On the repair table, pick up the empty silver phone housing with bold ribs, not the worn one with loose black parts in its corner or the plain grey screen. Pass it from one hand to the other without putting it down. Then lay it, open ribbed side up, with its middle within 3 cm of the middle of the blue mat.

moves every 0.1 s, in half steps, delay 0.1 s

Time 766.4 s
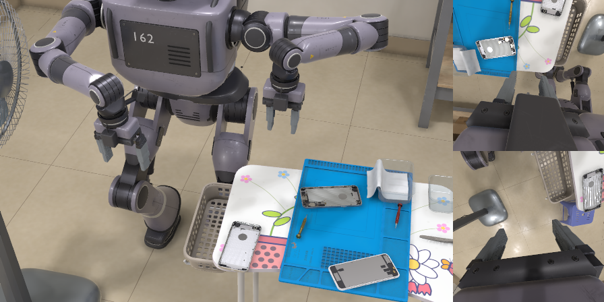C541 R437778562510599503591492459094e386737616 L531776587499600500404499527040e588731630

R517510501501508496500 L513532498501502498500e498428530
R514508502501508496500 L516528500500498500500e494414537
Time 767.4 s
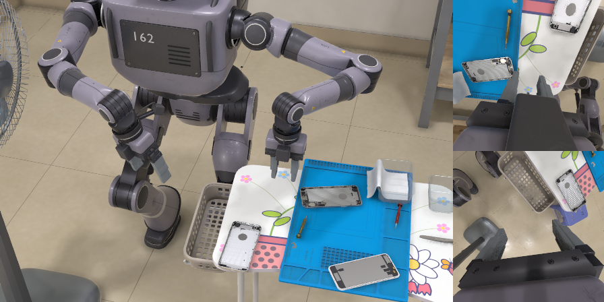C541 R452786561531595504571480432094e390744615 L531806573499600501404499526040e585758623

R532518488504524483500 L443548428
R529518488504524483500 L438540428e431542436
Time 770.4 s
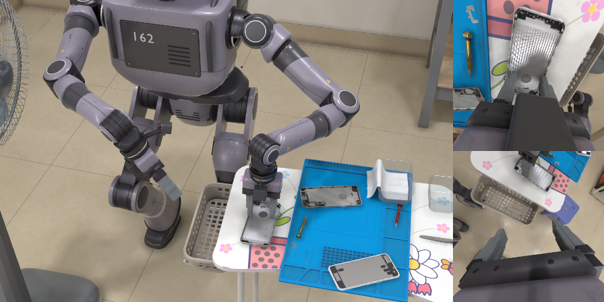C541 R462793555551586497540473412094e392753616 L517827564499600500402499517048e570778613

L488506514501462498500
L485506514501462498500
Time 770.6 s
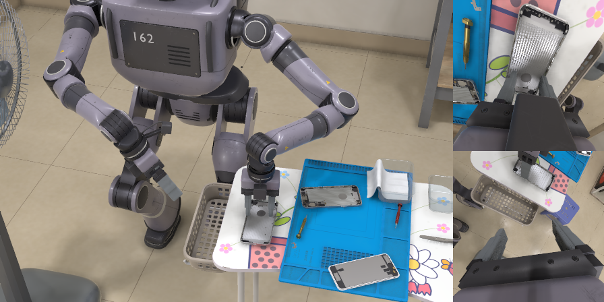C541 R462793555551586497540473412094e392753616 L516827565499600500400499504048e570779614

L483506514501462498500
L478506513501462498500
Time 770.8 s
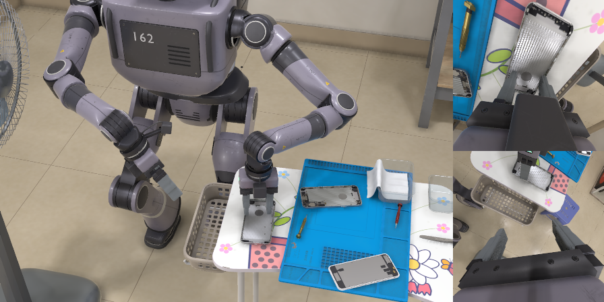C541 R462793555551586497540473412094e392753616 L514827566499600500400499491048e569780614

L476506513501462498500
L474504512501462498500
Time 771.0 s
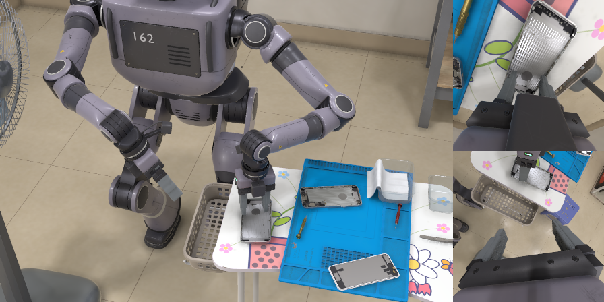C541 R462793555551586497540473412094e392753616 L512827568499600500403499477048e568782614

L475504510501460498500
L475506510503460500500
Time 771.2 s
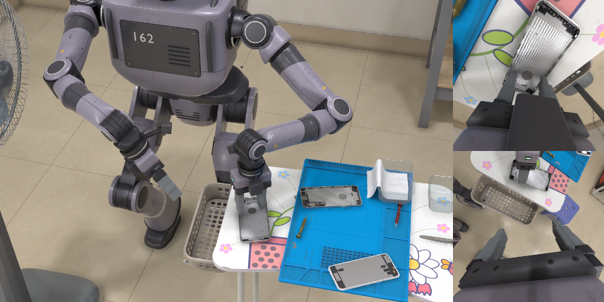C541 R462793555551586497540473412094e392753616 L509827569499600500407499464048e566784613

L477506509503462500500e488506492
L475504508501462498500e492498488
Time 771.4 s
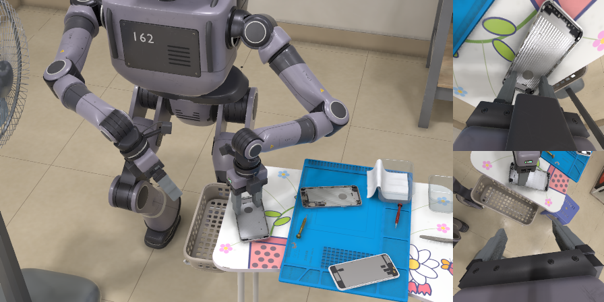C541 R462793555551586497540473412094e392753616 L507827570499600500413499451048e564786613

L476504506501462498500e488502490
L476506506501462498500e488504490
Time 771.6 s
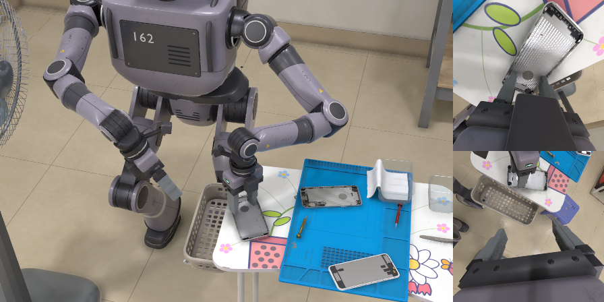C541 R462793555551586497540473412094e392753616 L505827570499600500420499440048e563785612

L478506505501462498500e489500488
L479504503503464500500e487504491
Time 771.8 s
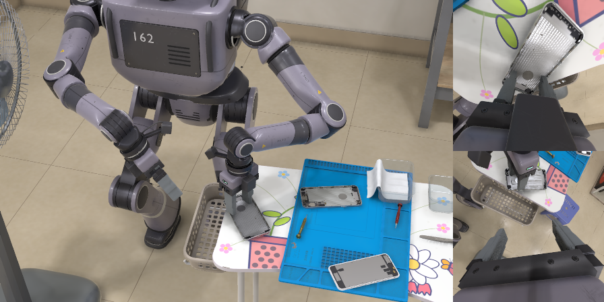C541 R462793555551586497540473412094e392753616 L502827571500600500429499429048e562786611

R500500500 L482504503503466500500e484510494
L486504501501472498500e488508495
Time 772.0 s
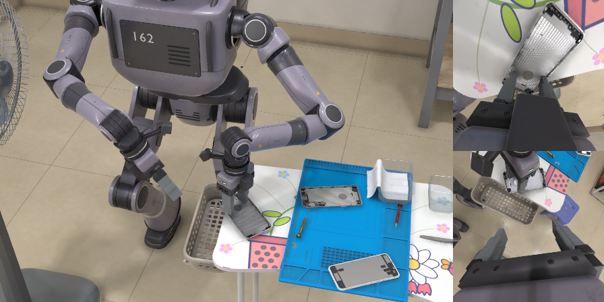C541 R462793555551586497540473412094e392753616 L500826571499600500439500421048e561786610

L490506502501482498500e494500495
Le498498496
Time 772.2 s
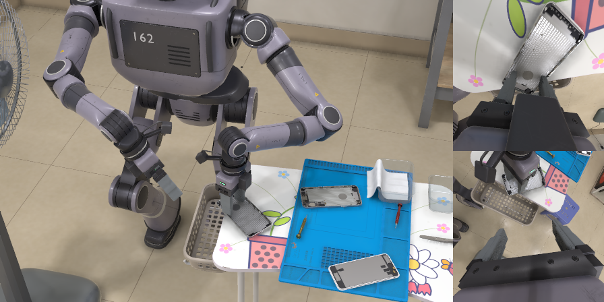C541 R462793555551586497540473412094e392753616 L499826571500600500446500416048e559786609

hold
hold
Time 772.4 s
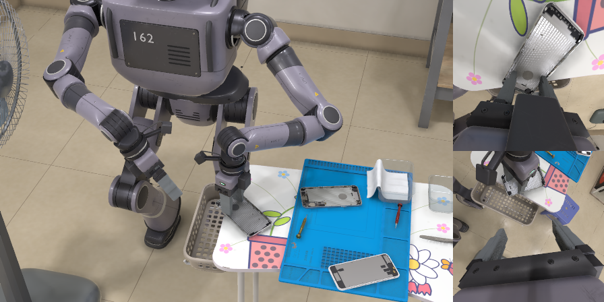C541 R462793555551586497540473412094e392753616 L499827571499600500448500415048e559786609

L499504502500498500484
hold
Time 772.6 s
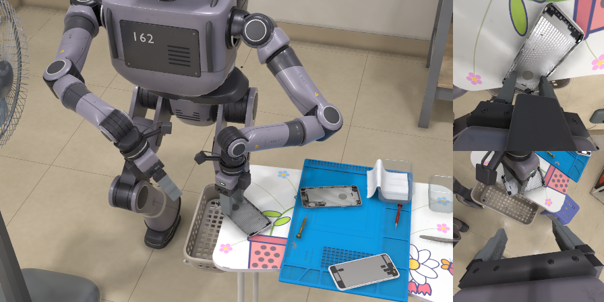C541 R462793555551586497540473412094e392753616 L499827571499600500448499415048e559786609

L500504500503500500500
hold
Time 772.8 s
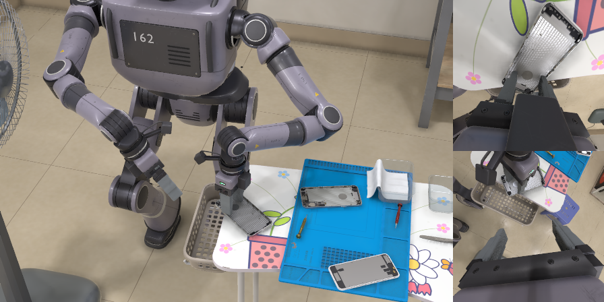C541 R462793555551586497540473412094e392753616 L498826571499600499449499414033e560786609

hold
hold
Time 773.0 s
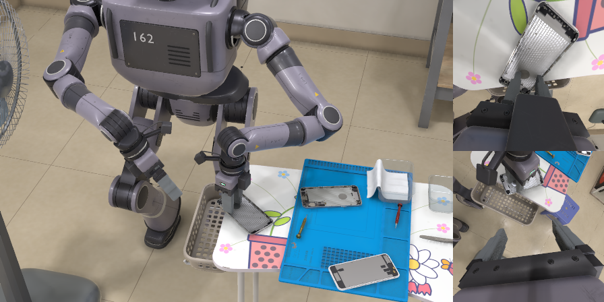C541 R462793555551586497540473412094e392753616 L498826571499600500448499414032e559786609

L502494501
L502482501e506482490
L510462498502498501500e520460483
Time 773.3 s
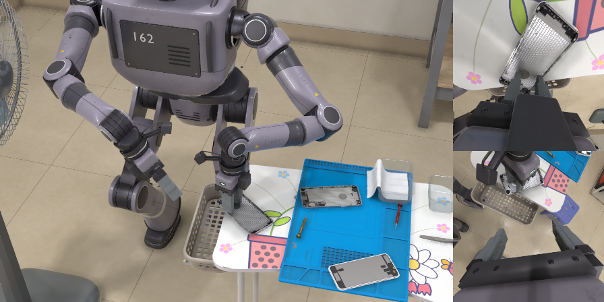C541 R462793555551586497540473412094e392753616 L498826571499600500448500414032e559786609

R502502501 L521446494502498504500e533444486
R516506503501508496500 L540440490505494510500e544444501
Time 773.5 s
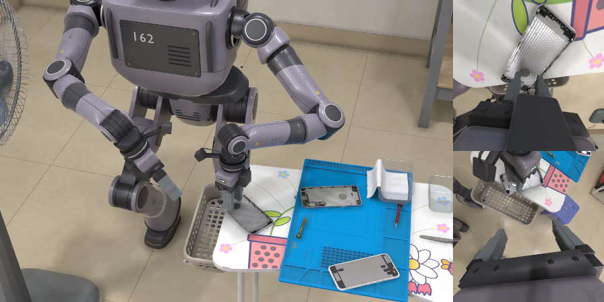C541 R462793555551586497540473412094e392753616 L499823571499600501449500414032e561782607

R533514505504516493500 L554438486508492515540
R555528510505530488500 L565440485510490516540
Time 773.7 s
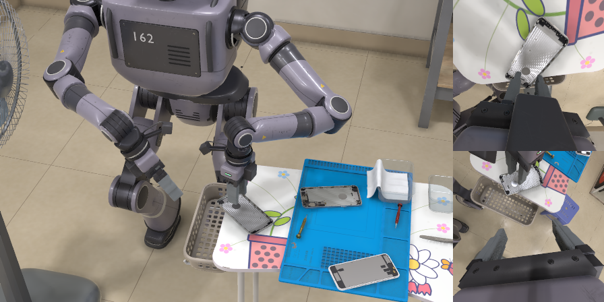C541 R463793556552585496538473411094e392754616 L503816570496600502450500413032e566776607

R575536514504542483500 L567440483510490516540
R584540519504550480500 L567442483508490518540
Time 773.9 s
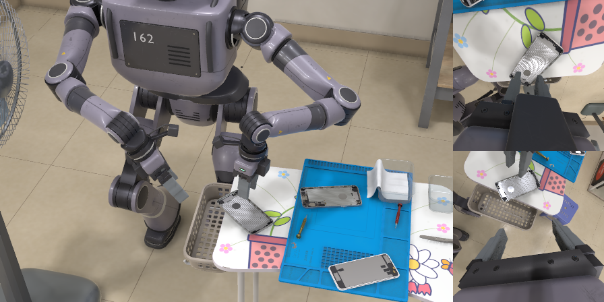C541 R469796556554584492528474408094e392756616 L510810568490599505453500412032e571771609

R582542520507552480500 L561448484507492516540
R574542524508552478500 L546460489507494511522
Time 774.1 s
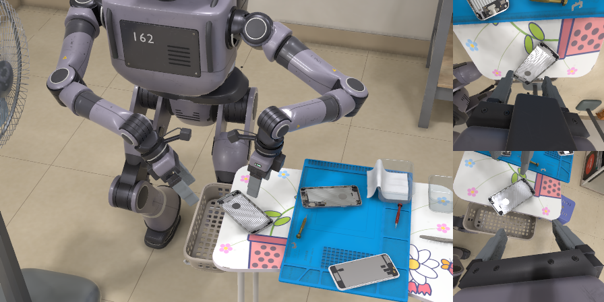C541 R477800558558580483509474404094e393760617 L517803566483598508457500410072e576766612

R564540526507554477500 L531474492505496507500
R556536530507554477500 L514488496
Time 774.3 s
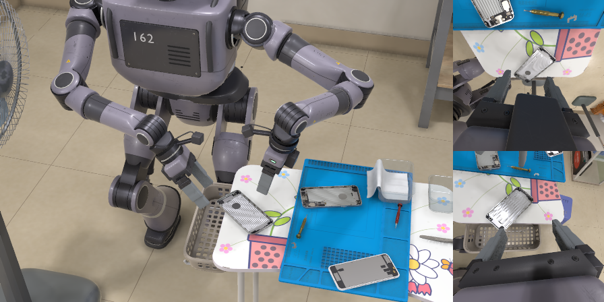C541 R485805560559576474488477403094e394764618 L522799565478597510459500409074e578763614

R548534533508552478500
R535534536508554478500e519560524 L500500500
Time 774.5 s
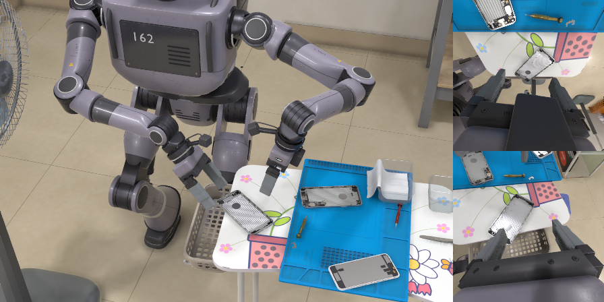C541 R491809563559572464468480407094e396768619 L524797565476597510460500408094e579762615

R526532538507554477500
R517528538505552478500
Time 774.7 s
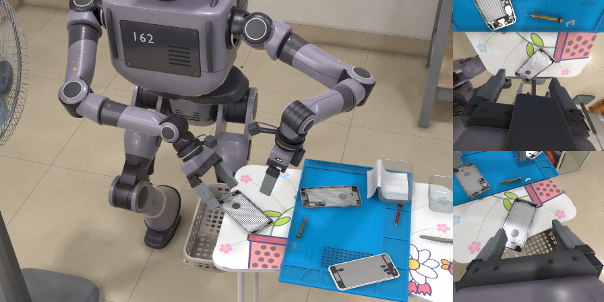C541 R495812567557569455450486415094e398773621 L524797565477597511460500408094e579762615

R507524535506548481500 L500502500500498500500
R502516528505538485500e517544530
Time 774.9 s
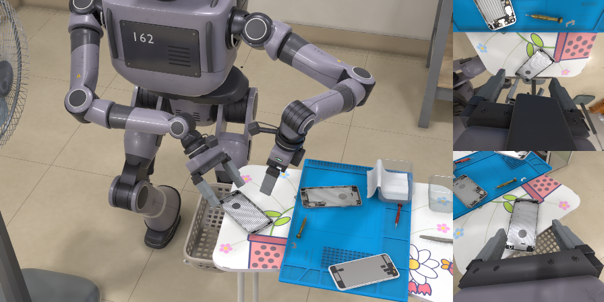C541 R497816571553565446434493426094e400781625 L524797565477597511460500408094e579762615

R499512517503524490500e505508507 L500500500
R499506507501512496500e500490494
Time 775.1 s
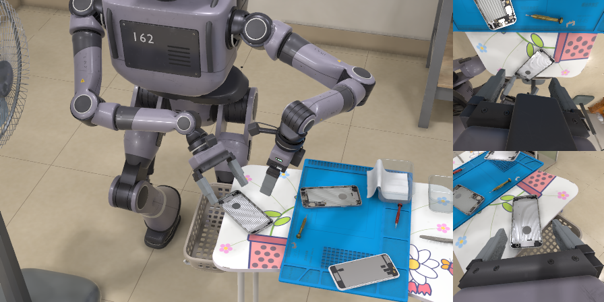C541 R498818574548564440423498436094e402787629 L524797565477597510460500408094e579762615

hold
hold
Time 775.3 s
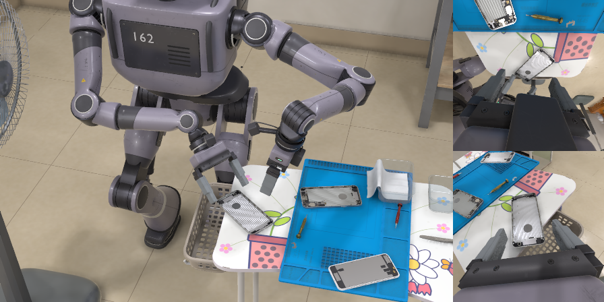C541 R498818575547563438420500440094e402786628 L524797565477597510460500408094e579762615

hold
hold
R503508505e501488493
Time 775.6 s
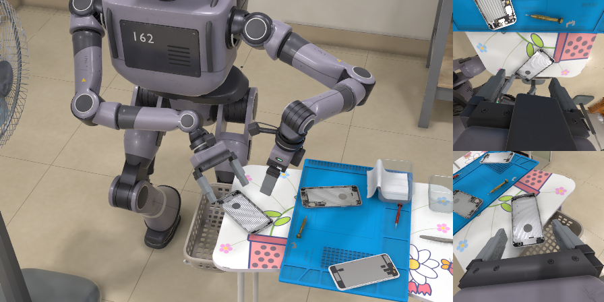C541 R498818575546563438420500440094e402785628 L524797565477597510460500408094e579762615

R506518508e502478486
R506526508e504474483
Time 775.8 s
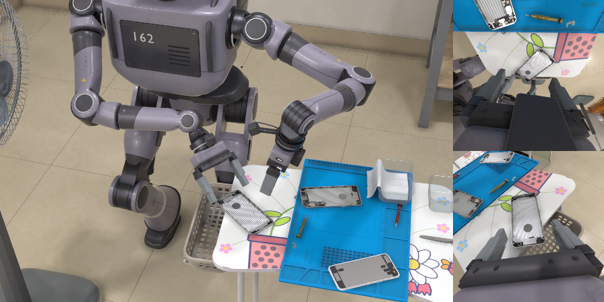C541 R498819575546563438420500440094e402785628 L524797565477597510460500408094e579762615

R503528505500502500500e505476485
R502522504e503482490
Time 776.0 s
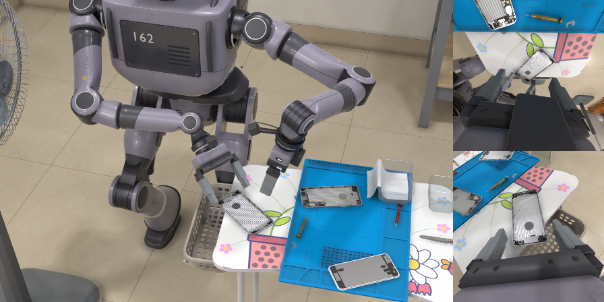C541 R499822576546563437420500440094e402782626 L524797565477597510460500408094e579762615

R500514500e502488494
R500508500e500494497
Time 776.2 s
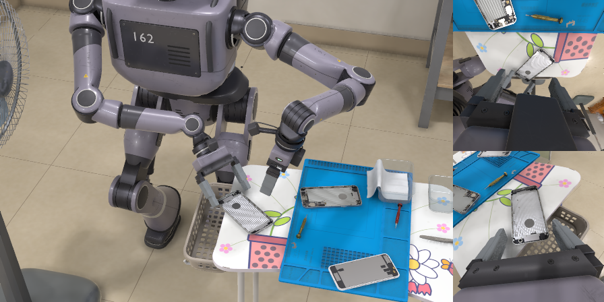C541 R499824577546563437419500441094e403780625 L524797565477597510460500408094e579762615

hold
hold
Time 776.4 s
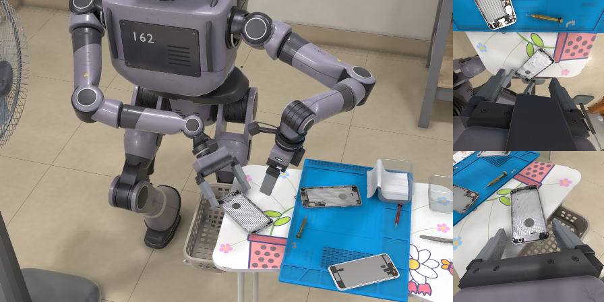C541 R499824577546562437419500441094e403779624 L524797565477597510460500408094e579762615

R500506500500500500474
hold
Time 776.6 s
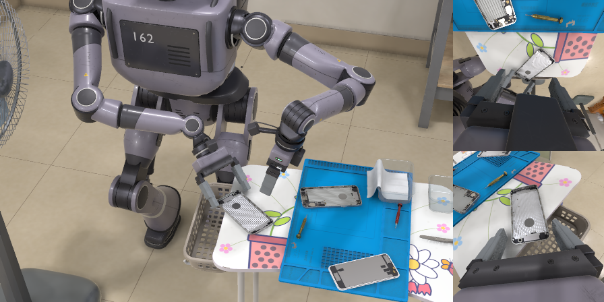C541 R499824577546562437419500441094e403779624 L524797565477597510460500408094e579762615

R500504500500500503500
hold
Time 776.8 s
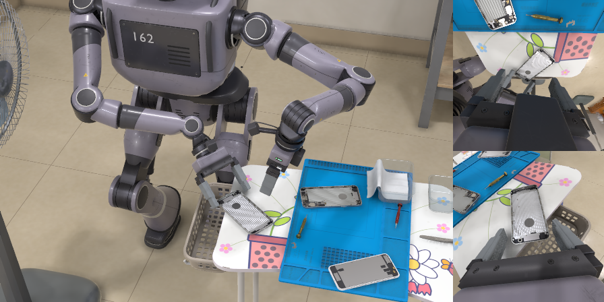C541 R499824577547562437419501441094e402779624 L524797565477597510460500408094e579762615

hold
hold
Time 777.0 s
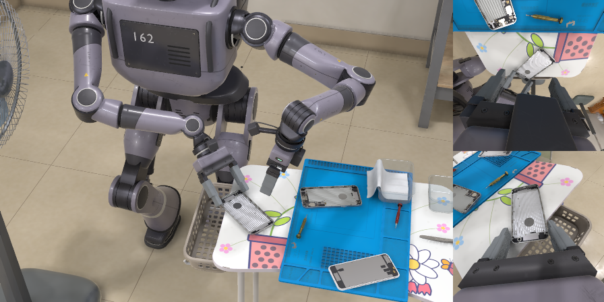C541 R499824577547562437419501441077e403779624 L524797565477597510460500408094e579762615

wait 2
R497498497
R497486497
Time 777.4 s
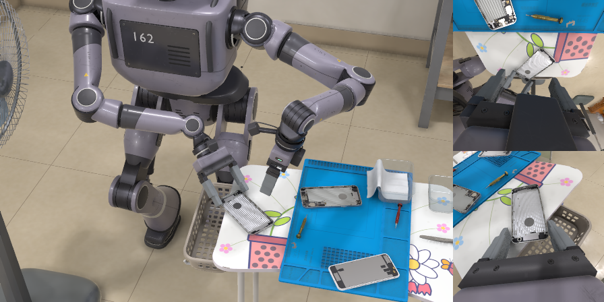C541 R499824577547562437419501441077e403779624 L524797565477597510460500408094e579762615

R500468497499496502500
R503454500500490500500
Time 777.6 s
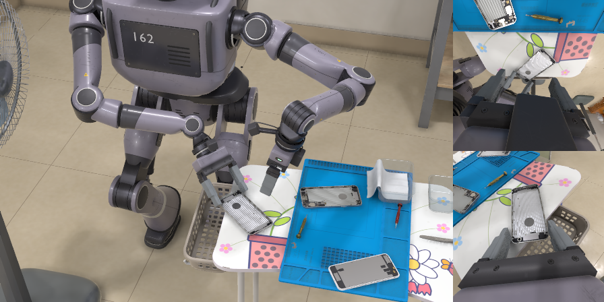C541 R499823576546563437419500441077e403779624 L524797565477597510460500408094e579762615

R501454498500480500500
R503458497501474498500
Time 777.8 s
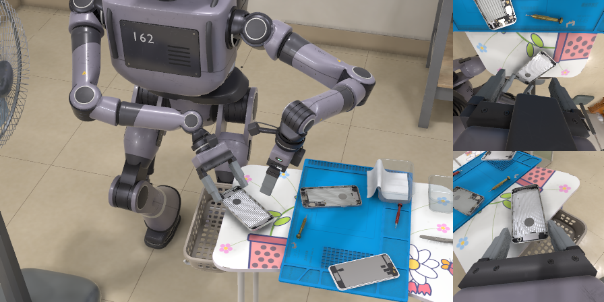C541 R499819577548563438421500438077e401776622 L524797565477597510460500408094e579762615

R503464497501470498500
R503468500500466500500
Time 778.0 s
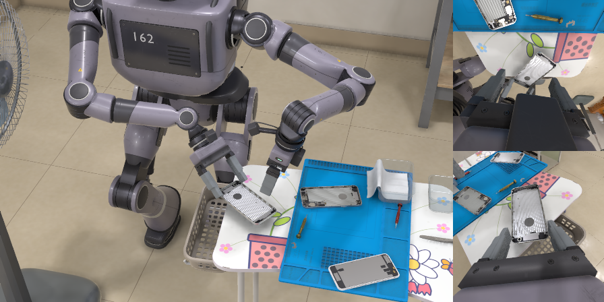C541 R499814576554563443427500431077e399772621 L524797565477597510460500408094e579762615

R503470500500466500500
R501470498502466501500
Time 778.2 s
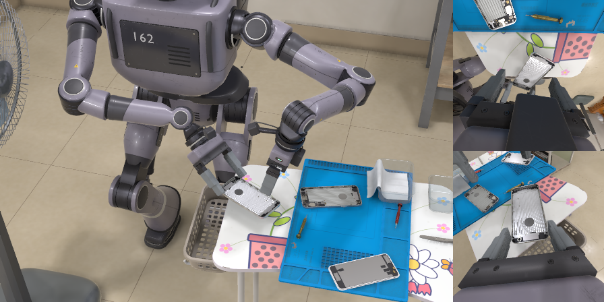C541 R500811576560563450436500423077e396767619 L524797565477597510460500408094e579762615

R501470498502468501500
R501470498501470498500e495438488
